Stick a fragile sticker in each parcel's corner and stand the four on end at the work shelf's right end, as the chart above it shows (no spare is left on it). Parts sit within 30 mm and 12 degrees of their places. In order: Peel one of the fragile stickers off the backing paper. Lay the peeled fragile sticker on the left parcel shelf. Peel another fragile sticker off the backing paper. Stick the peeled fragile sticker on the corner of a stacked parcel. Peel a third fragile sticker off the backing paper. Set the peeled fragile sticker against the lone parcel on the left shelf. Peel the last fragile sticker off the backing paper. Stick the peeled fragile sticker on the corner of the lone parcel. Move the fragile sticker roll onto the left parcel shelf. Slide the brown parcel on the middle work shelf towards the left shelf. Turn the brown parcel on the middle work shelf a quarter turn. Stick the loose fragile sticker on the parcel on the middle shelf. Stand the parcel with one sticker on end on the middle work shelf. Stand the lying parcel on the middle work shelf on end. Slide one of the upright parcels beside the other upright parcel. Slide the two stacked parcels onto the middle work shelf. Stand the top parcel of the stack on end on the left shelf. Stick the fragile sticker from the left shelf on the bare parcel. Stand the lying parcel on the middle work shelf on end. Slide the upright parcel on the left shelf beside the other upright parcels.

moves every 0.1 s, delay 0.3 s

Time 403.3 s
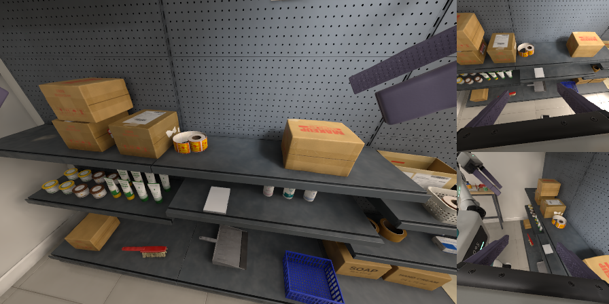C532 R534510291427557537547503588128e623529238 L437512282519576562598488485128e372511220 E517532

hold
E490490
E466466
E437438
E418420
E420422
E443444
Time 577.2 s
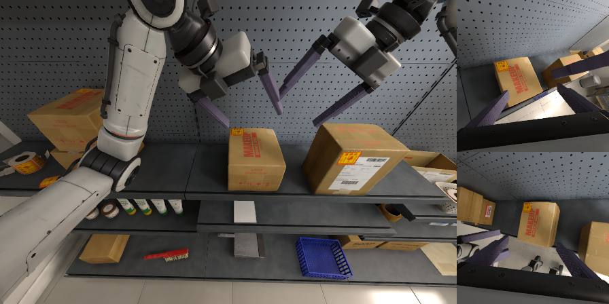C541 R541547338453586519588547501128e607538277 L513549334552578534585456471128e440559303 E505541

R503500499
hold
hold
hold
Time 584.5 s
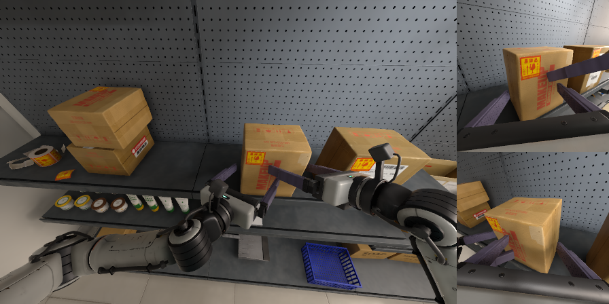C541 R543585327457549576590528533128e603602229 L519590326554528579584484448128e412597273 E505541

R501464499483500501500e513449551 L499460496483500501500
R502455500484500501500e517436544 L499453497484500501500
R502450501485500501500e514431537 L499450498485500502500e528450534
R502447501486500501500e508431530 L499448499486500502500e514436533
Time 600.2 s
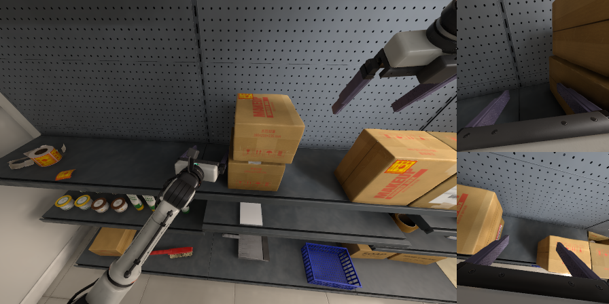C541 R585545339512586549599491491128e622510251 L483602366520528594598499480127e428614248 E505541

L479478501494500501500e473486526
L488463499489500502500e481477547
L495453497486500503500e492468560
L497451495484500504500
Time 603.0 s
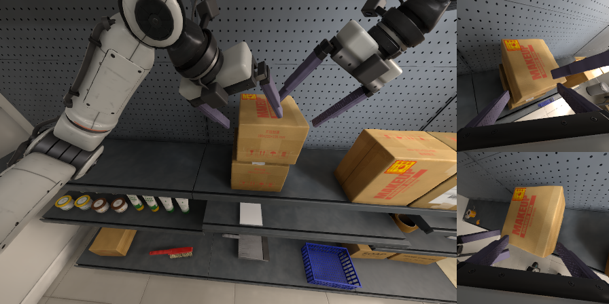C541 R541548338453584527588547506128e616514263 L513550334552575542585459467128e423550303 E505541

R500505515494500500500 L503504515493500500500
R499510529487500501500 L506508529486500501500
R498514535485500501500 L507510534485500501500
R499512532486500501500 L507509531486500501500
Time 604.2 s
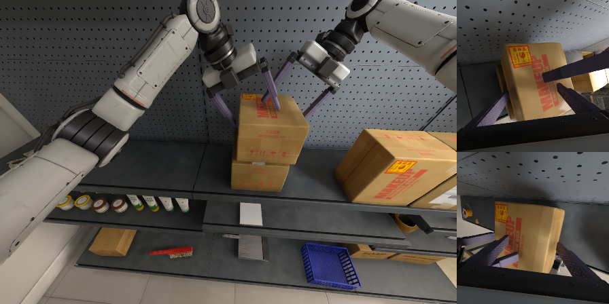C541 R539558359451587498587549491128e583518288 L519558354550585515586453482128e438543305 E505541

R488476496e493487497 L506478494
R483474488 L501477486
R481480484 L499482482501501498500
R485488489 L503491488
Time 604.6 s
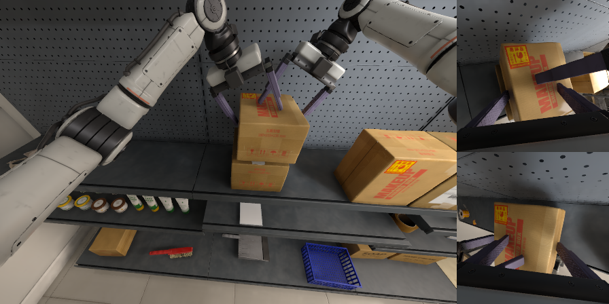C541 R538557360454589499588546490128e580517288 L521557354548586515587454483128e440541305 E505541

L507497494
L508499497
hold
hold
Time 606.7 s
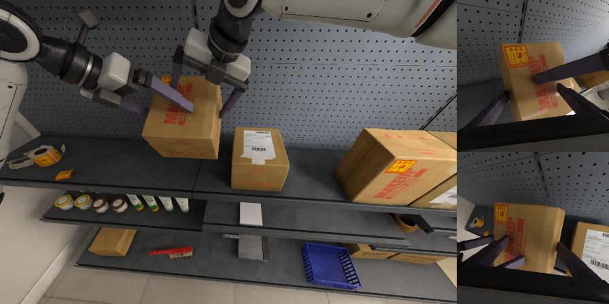C541 R474550352457582539590542511128e566501285 L457552347551568553586463464128e383560278 E505541

R480516503519498502500 L497520508519502498500e485506455
R488519503519498502500 L505522508520502498500
R491520503518497502500 L507522509520502498500
R491520502517496501500 L507522508519502498500e504520477
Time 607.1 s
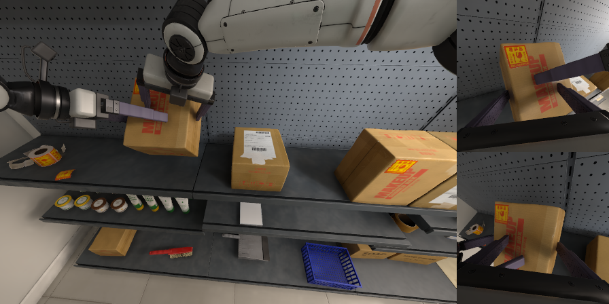C541 R458555354460570559591535521128e552498283 L441559350553552567585471456128e369564253 E505541

R491519501517497501500 L507520508519502498500e494493481
R490519500517497501500e494529516 L507520507519502498500e491482490
R490520500518496501500e499540521 L506521507519502498500e496492498
R490521500518496500500e501549522 L506521507519502498500
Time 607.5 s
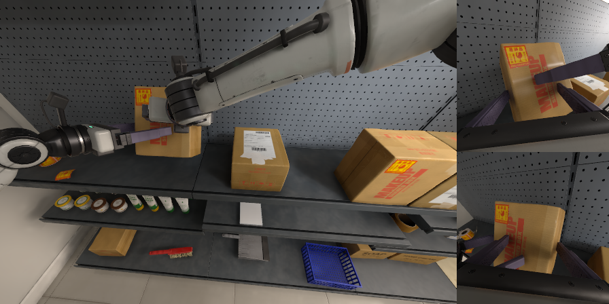C541 R457564358461552576592526530128e546497281 L440570355553531579585483449128e369572240 E505541

R490520501518496500500e501555520 L507521508520502499500
R491519508517496501500e502557516 L508520514519502499500e515527515
R492520517515496501500e503557511 L509520522516502499500e522533523
R494520522511496500500e505552507 L512519526511502499500e524529526
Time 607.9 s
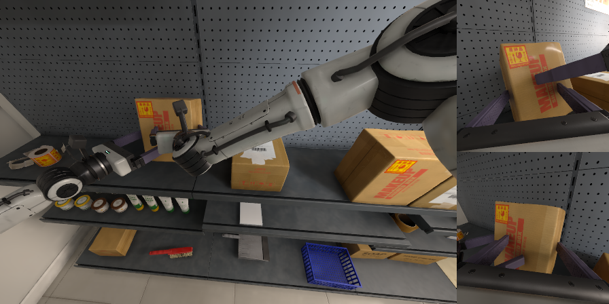C541 R456574360461530587592515536128e544513289 L440580359554507584584496446128e367570237 E505541

R495519523506497500500e506545503 L512518526506502500500e523522526
R494516515e505537500 L511515517e518517518
R493514505e503525499 L509513507e513513509
R496508498 L504507502e507507504
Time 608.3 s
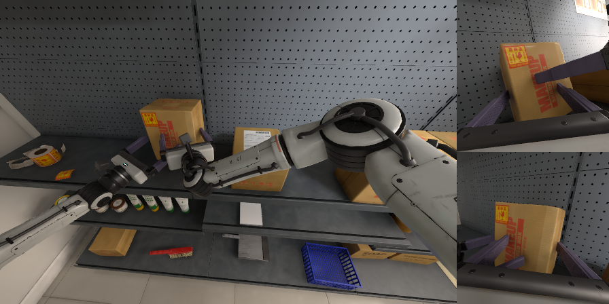C541 R456583368461511592592505538128e546536294 L440590368553487584585506447128e375582244 E505541

R502504496 L498504500e500500502
R507500494 L494500496e494494499
R509499491 L490498491
R506497480 L491497480
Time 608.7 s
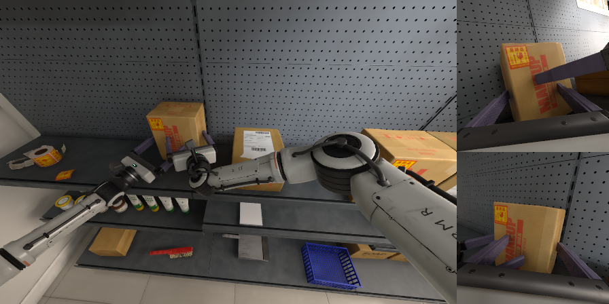C541 R457590373461510592592505538128e547548294 L440596374553485583585508447128e381588249 E505541

R501496468499499500500 L494496468499501500500e491498468
R498495461498500500500 L496495461e492500460
R497495459 L496495459499500500500e492497459
R497495462499500500500 L497495462499500500500e494496461
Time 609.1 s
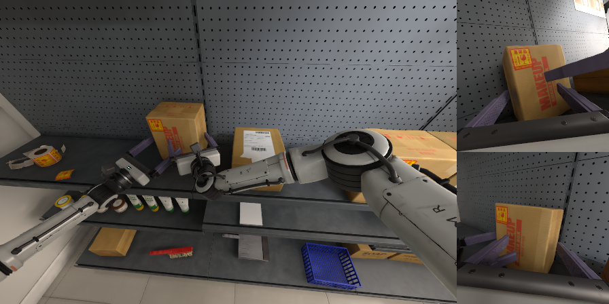C541 R459589368459509591591505541128e552546295 L437596369555485582584508446128e378586245 E505541

R498496467 L497495467499500500500e496494466
R499498479499500501500 L498497479e498495479
R499499492 L499499492e499498492
L500500499e500500499
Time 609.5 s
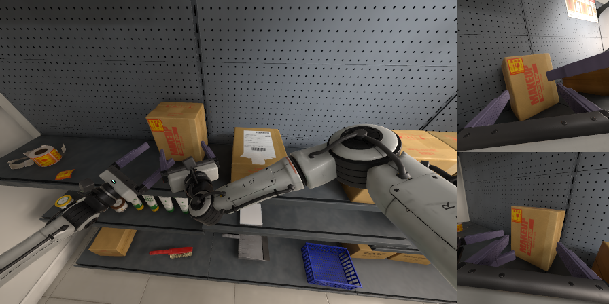C541 R459587350459512590591506541128e553544295 L435594352555488583583507445128e375584227 E505541

Le500501500
hold
hold
R502487497493500500500 L483497500495495500460
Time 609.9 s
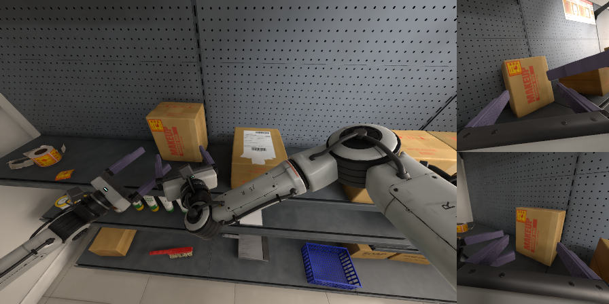C541 R458586345459512590591507541128e552544295 L435593346555488583584507445128e374583222 E505541

R504474492486500501500 L465495499490490501460
R505466489483500501500 L458495497488488501460
R506467489482500501500 L455495497487487501500
R511469490482500501500 L453497498487486500500
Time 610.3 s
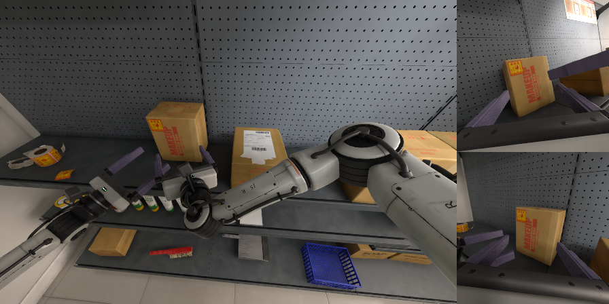C541 R459584344459516590591509540128e554542295 L432592346552490585585505448128e373582220 E505541

R519473491482500501500e528469493 L452499498487486500460
R530479492482500502500 L450502498487486501476
R540486494483500502500 L449505497488486501500
R548495497485500501500 L448509497488486501500
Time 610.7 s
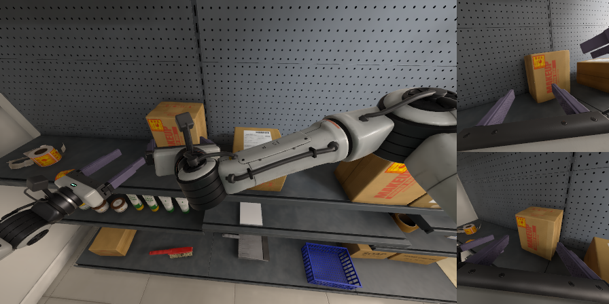C541 R462570340458538583591521536128e563528294 L412590345536508593593498465090e369571211 E505541

R551500498486500501500 L446512498487486501500e494477499
R552501498486500501500 L445513498487486501500e496484502
R552501499487500501500 L445513497487486501500e498493502
R552501499487500501500 L445513496487486501500e499500503
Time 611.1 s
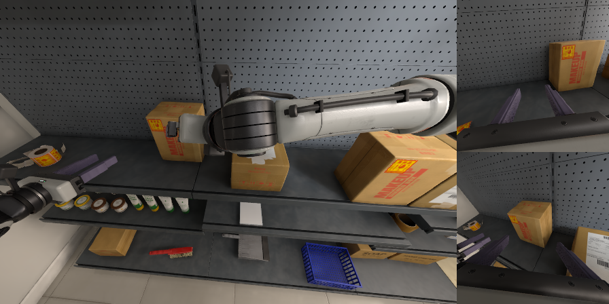C541 R479563337457556571590531530128e583521289 L390593344516527595599494485066e366559208 E505541

R552501499486500500500 L445512496487487501500e500507506
R552501499486500500500 L445512496487487501500e500511510
R552501498487500501500 L447513495488486501500e500513513
R552501498487500501500 L454511495489488501500e500512515
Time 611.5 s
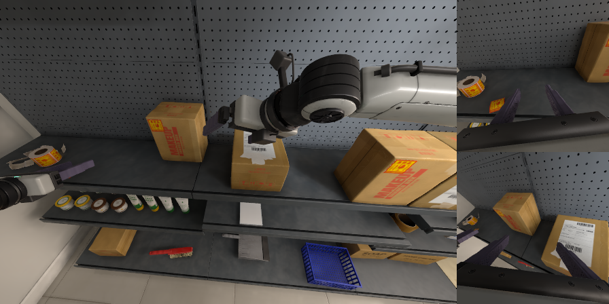C541 R502563336455568558589539523128e604522278 L366599343496546589600494507066e364555209 E505541

R552500498486500500500 L463508496491490501500e499505514
R552500498486500500500 L478505498495494501500
R552500498487500500500 L493502499
R552500497487500501500
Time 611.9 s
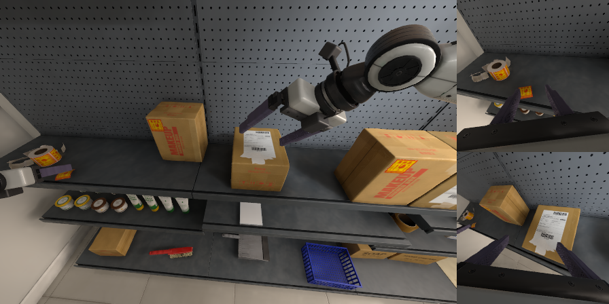C541 R525563336454578543589544515128e617525266 L343604341480561577597498526066e364560214 E505541

R551500497487500501500 L500499500500500500500
R551499498487500500500e502498496 L500500500
R551499498487500500500
R544499499489500500500
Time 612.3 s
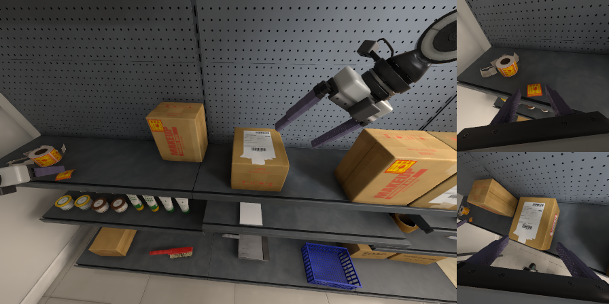C541 R548563335453584527588547506128e623528259 L338605340476564573595500531066e364560216 E505541

R534500499491500500500
R519500499
hold
R500500500500500499500
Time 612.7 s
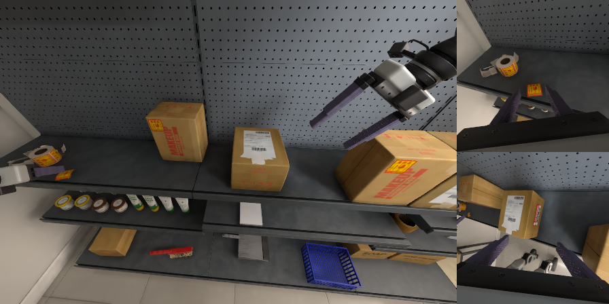C541 R570563334451587511587549497128e623528259 L338605340476564573595500531066e364559216 E505541

hold
hold
L497509512500501500500
L494517523500502500500
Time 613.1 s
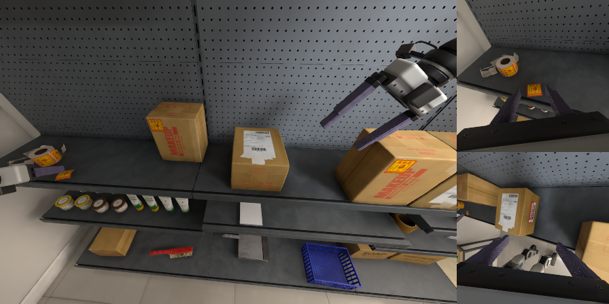C541 R574562333451587507587549495128e623528259 L338605340476564573595500531066e364559216 E505541

L493520524
L494519519500501500500
L496518510500501500500
L498515503
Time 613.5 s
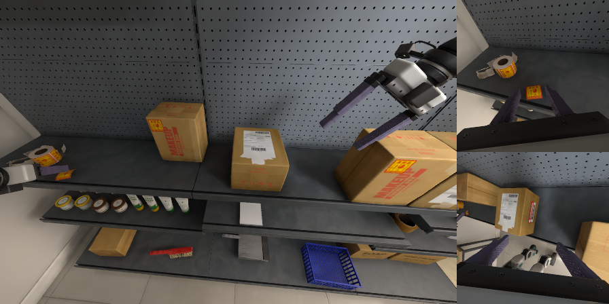C541 R574562334452587507587549495128e623528260 L337609345477564573596500530066e362556222 E505541

L500509500
L500503500
hold
L500502500500500500482
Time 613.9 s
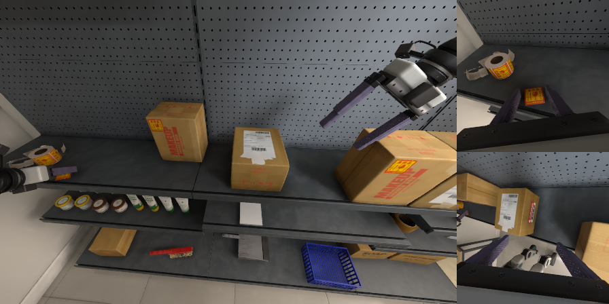C541 R574562334452587507587548495128e623528259 L335617350478564573596500528066e361549230 E505541

hold
hold
hold
L500501500499500500497
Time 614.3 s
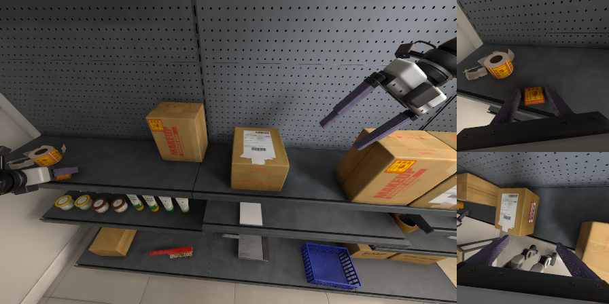C541 R574562334452587507587549495128e623528260 L335617350478564574596500528066e361549231 E505541

L500498500
L500493500
R500500500 L500484500
L500480499
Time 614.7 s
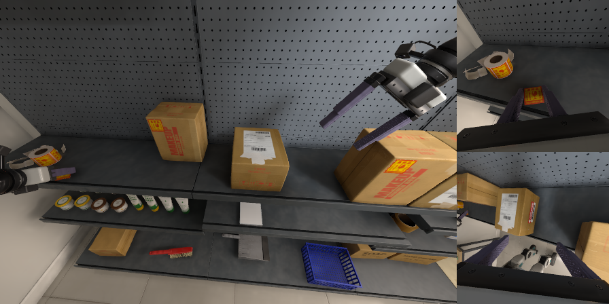C541 R574563334452587507587549495128e623528259 L335617350478564573596500528049e361549231 E505541

L500486500
hold
hold
L500500500
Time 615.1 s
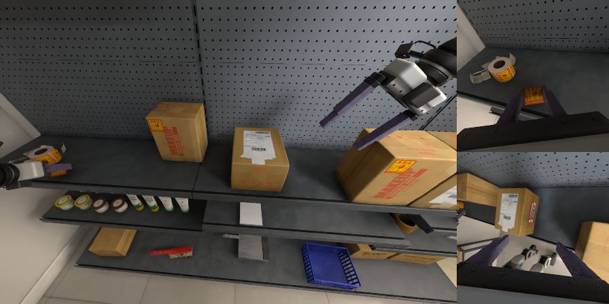C541 R574562334452587507587549495128e623528260 L335610350478564573596500528049e361551228 E505541

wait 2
Le502511498
Le503517498
Le504519498
Le505521498
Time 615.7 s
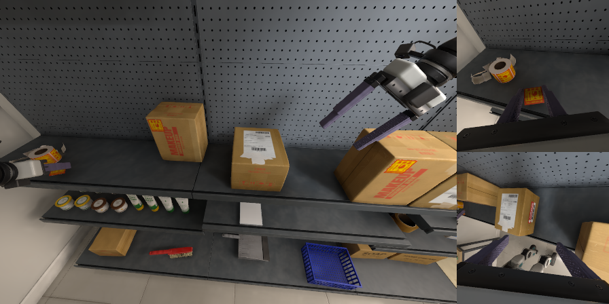C541 R574563334452587507587549495128e623528259 L335610350478564573596500528049e361551228 E505541

Le506522499
Le506521500
Le508523500
Le509524502
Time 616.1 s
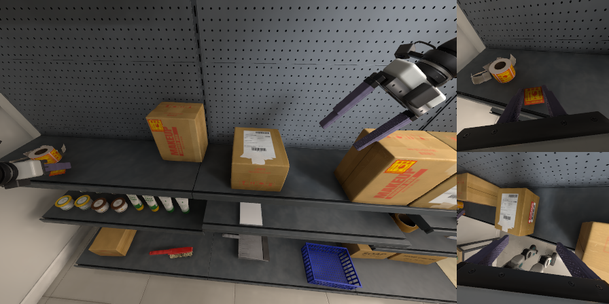C541 R574563334452587507587549495128e623528259 L335610350478564573596500528049e363560227 E505541

L510496501500501500500
L526491502500502500500e497493496
L541486503500503500500e495486496
L549484504500504500500e497492499
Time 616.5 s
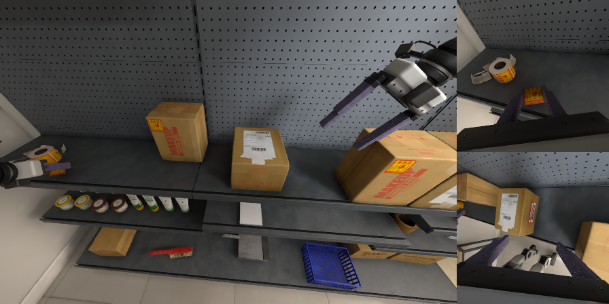C541 R574562334452587507587549495128e623528259 L335610350478564573596500528049e366570228 E505541

L551484504500504500500
L551484504500504500500
L551483504500504499500
L551484504500504499500
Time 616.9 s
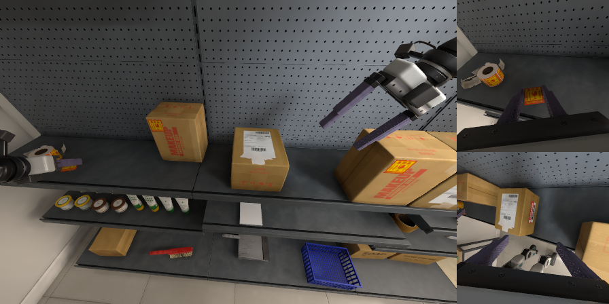C541 R574563334452587507587549495128e623528260 L351605352481564574597500524049e365567227 E505541

L551484504500505500500
L552484503500505500500e496481518
L550486502500504499500e498484520
L545488501500503499500e501489522
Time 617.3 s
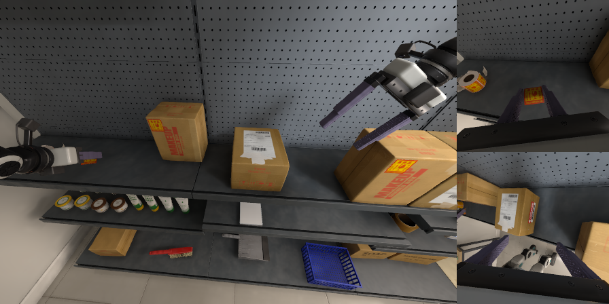C541 R574562334452587507587548495128e623528260 L374597353485564575598500519049e364563230 E505541

L542489500500503500500e506509522
L546489500500503499500
L551489500500504499500
L553488499500504500500
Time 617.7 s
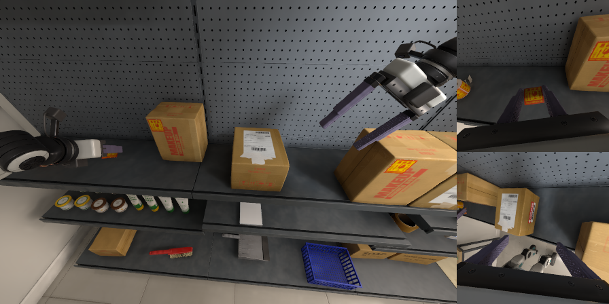C541 R574563334452587507587548495128e623528259 L395591354489564576599500514049e363556239 E505541

L553488498500503500500
L553488498500503500500
L553488498500503500500e535519542
L552489498500503499500e539515540
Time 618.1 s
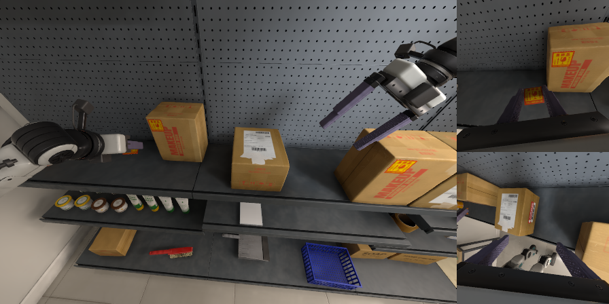C541 R574563334452587507587548495128e623528259 L416586353493564576600500509049e371569253 E505541

L552489498500503499500
L552489498500503500500
L553489498500503500500
L553489498500503500500
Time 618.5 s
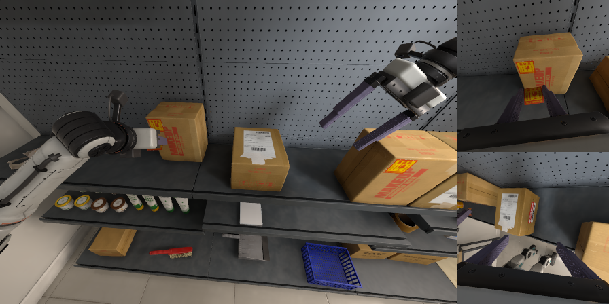C541 R574563334452587507587548495128e623528259 L440581352496564577600500505049e386577271 E505541

L552489499500503500500
L552489500500503499500e547495524
L552490502500503499500
L551494509500503500500
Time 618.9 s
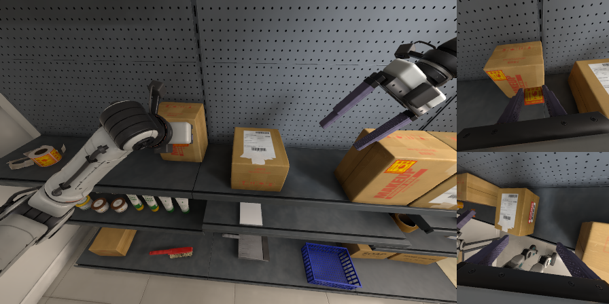C541 R574563334452587507587548495128e623528259 L463576352499564577600500500049e404577287 E505541

L549497518500503500500
L545500527
L540503533500502500500
L535507538
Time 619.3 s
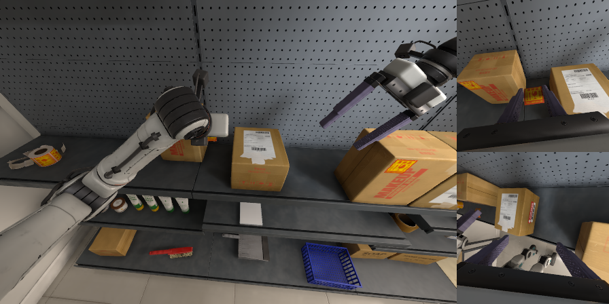C541 R574562334452587507587548495128e623528260 L486572353502564577600500497049e424573296 E505541

L531510540501502499500
L525515535
L518519526501502499500
L510520514e506509496
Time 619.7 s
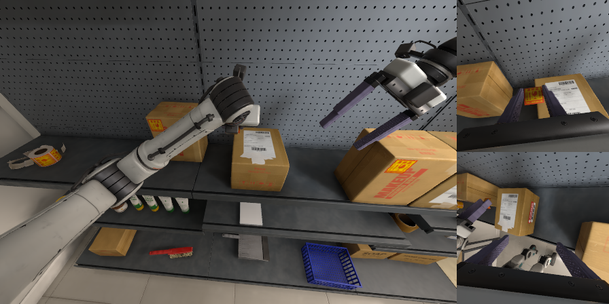C541 R574562334452587507587548495128e623528259 L504573367503565576600501495049e439567300 E505541

L502518505500501499511
L499511501
hold
hold
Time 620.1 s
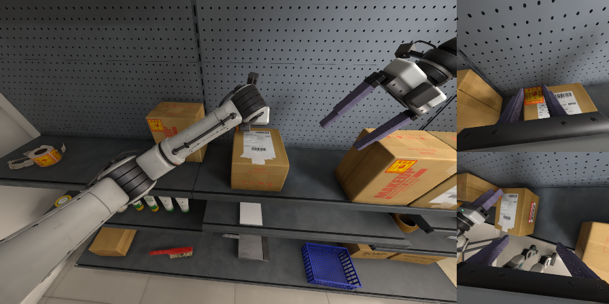C541 R574562334452587507587548495128e623528259 L513580378505565576600501493049e446567300 E505541

hold
hold
L499499500500500500490
L499493500
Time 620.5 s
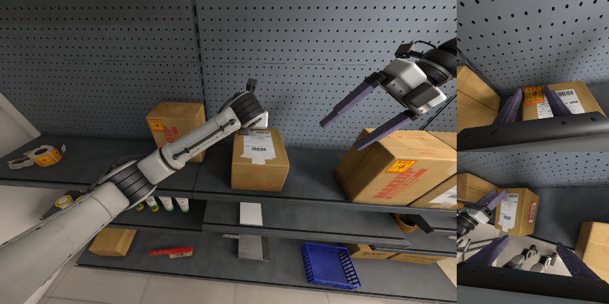C541 R574562334452587507587549495128e623528260 L513583378506564576600500492060e445569299 E505541

L500488500
L501491500
hold
hold
L500500500500500500480
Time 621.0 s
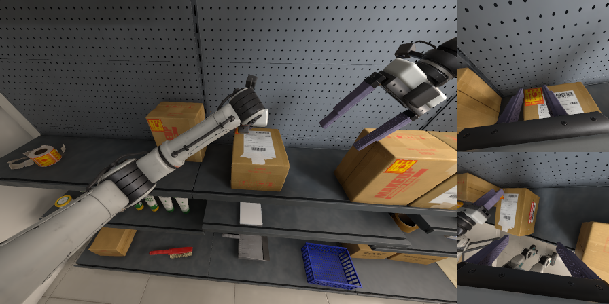C541 R574563334452587507587549495128e623528259 L512580378506564576600500492050e445568300 E505541

hold
hold
hold
L500502500
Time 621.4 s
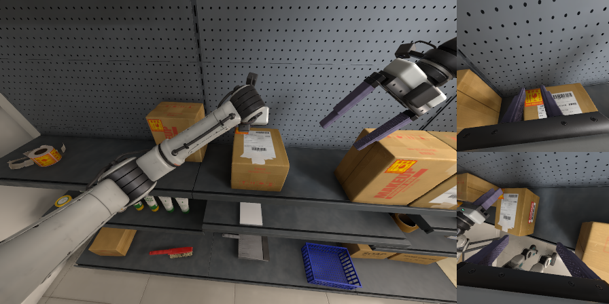C541 R574562334452587507587549495128e623528259 L512580378506564576600500492031e446567300 E505541

L500506500
L500509500
L500510500
L500509500
hold
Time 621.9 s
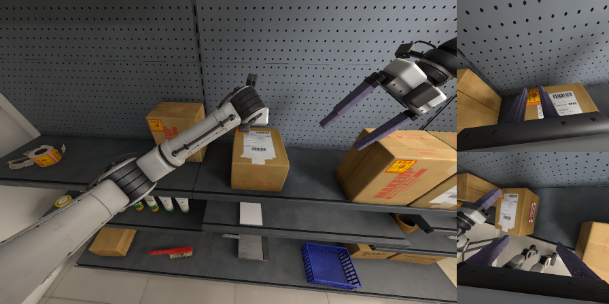C541 R574562334452587507587549495128e623528259 L512581378506564576600500492030e446568300 E505541

L499504500
L499498501
L499491498
L499481488
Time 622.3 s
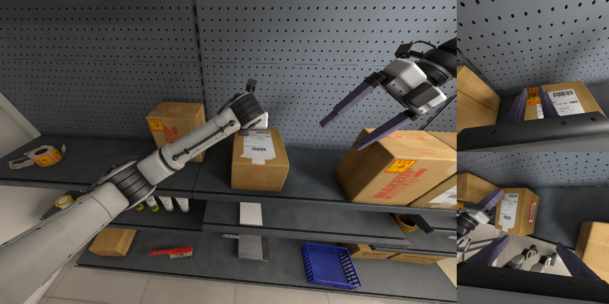C541 R574562334452587507587549495128e623528260 L513583378506564577600500492030e445569299 E505541

L499476478
L498477476
L498481481
L498489490
